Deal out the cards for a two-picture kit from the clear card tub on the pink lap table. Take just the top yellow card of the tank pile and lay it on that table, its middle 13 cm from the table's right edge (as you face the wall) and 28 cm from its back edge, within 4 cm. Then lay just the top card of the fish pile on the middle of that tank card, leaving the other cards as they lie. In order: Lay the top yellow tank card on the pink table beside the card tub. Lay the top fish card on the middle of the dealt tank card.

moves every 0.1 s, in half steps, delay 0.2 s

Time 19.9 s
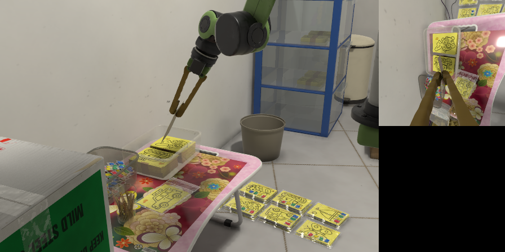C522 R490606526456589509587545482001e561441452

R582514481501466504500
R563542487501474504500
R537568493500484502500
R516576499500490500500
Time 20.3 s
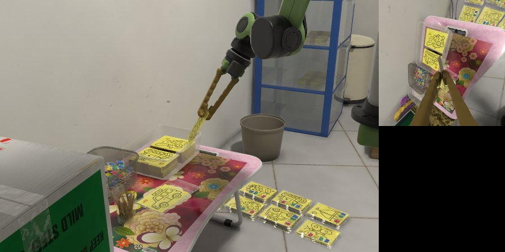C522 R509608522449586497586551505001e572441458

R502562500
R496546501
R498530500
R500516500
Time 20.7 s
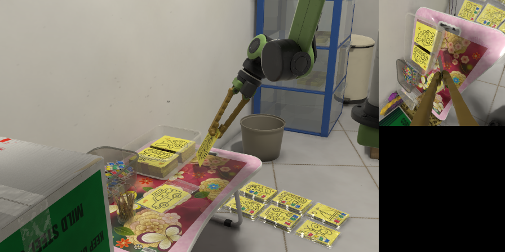C522 R514622521448585493584552512001e573454466

hold
hold
R498510500
R500522500500500500513
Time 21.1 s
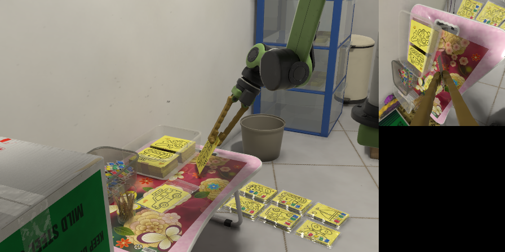C522 R514627521449586493585552512001e572458468

R506514501
R514500501500500500526
R518502501
R518514501500500500528
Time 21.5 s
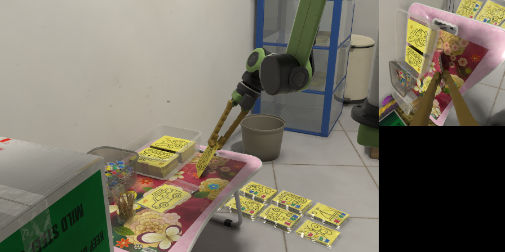C522 R515630522449586493585552511006e572460469

R516522501
R513528502500500500518
R511532502
R510536500
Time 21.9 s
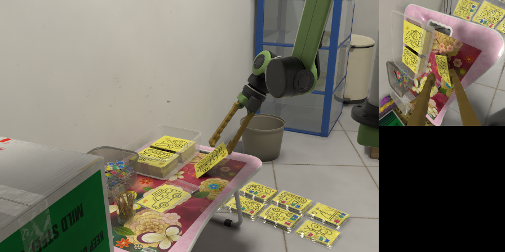C522 R519633522448585493585552511045e574464471

R510540500
R508538501
R514522501
R519504503
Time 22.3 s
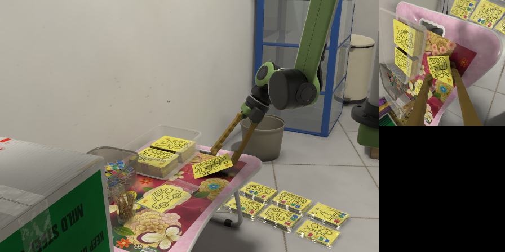C522 R521642523448585493585552511050e575472474

R521488502
R521482502
R514484500
R504494499
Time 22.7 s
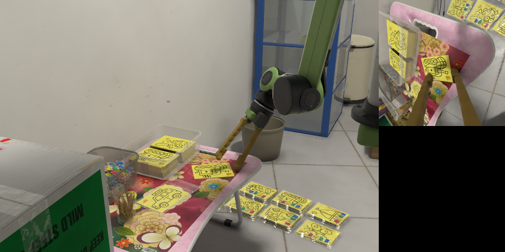C522 R525642523448585493585552511050e578471475

hold
hold
R500482500500500500503
R498464500502500498511
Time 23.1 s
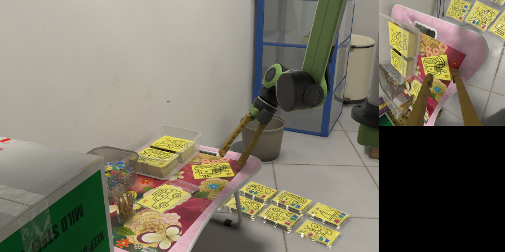C522 R527641523448585493585552511050e578470475

R491440504503504495500
R481428509505510493513
R467442518508516486500
R452468525511522482504
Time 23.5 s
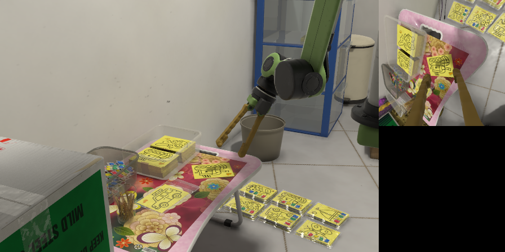C522 R525630524451587496587549509065e577459470

R448488528513526479500
R448494530515528479505
R446494530515528479500
R448494530513526479504
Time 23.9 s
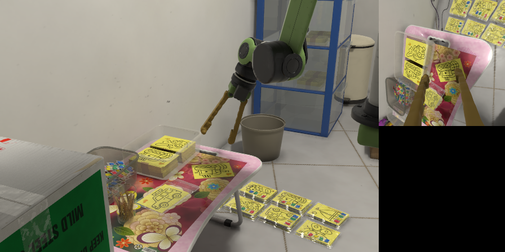C522 R515626530463593509593537498070e569453464

R448496530513526479500
R446496530514526477504
R448496528514526477500
R448496528515526479505
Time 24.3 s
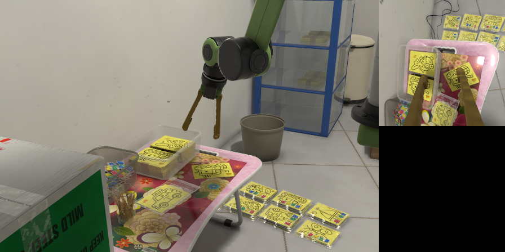C522 R502625537485596525596521480081e554455456

R448494528515526479500
R450494527515526479504
R450498527513524479500
R456500524511522482500
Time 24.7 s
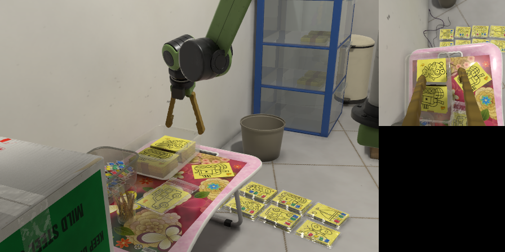C522 R491624543506593536592508463089e542462451

R465508519509518484500
R472518513508514488500
R485522507
R496520501
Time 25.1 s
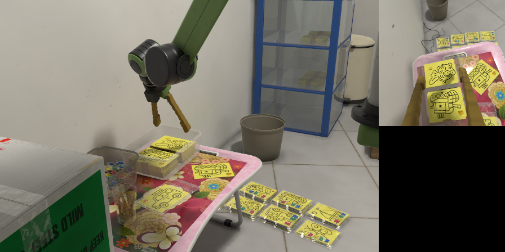C522 R483625547522589539587500451089e535471450

R500514500502500500500
R500508500
hold
hold
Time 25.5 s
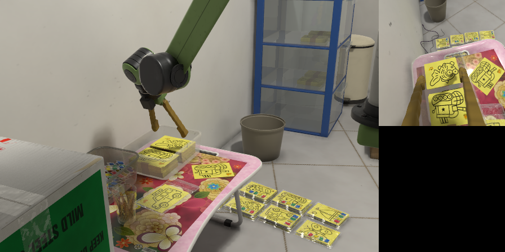C522 R482629548524588541586500449089e533478450

hold
R500504500496498503500
R500510502493498505500
R501522504489500506500
R503532506487500506500
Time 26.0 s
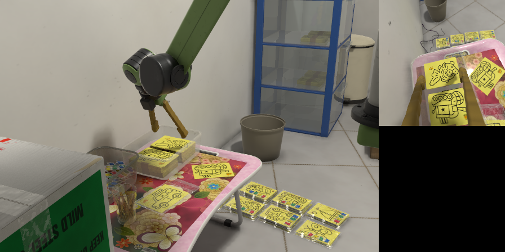C522 R482630548522589539587500450089e534478451

R503536504491498506500
R500532500
R498528498
R500518500
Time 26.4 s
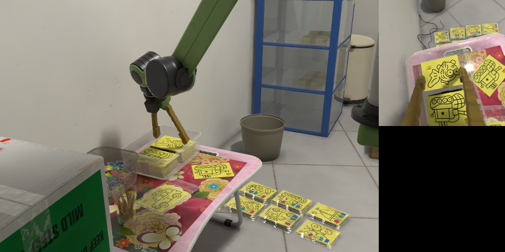C522 R483636549519593533587500450089e535483453

R500514500
hold
R500514500
hold
R500514500500500500497
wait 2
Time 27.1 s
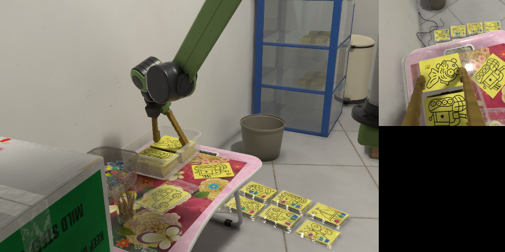C522 R483639549518593533587500451090e535485454

hold
R500516498500500500493
hold
R500514500
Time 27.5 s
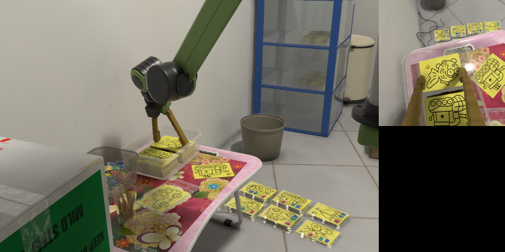C522 R483639549518593532587500451089e535485454

hold
R498514500500500500493
hold
hold
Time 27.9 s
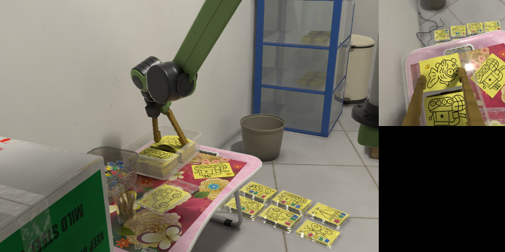C522 R483639549518593532587500451084e535485454

hold
R500514500502500502500
R500506500506500509510
R500498500509500517507
R496498503508500513500
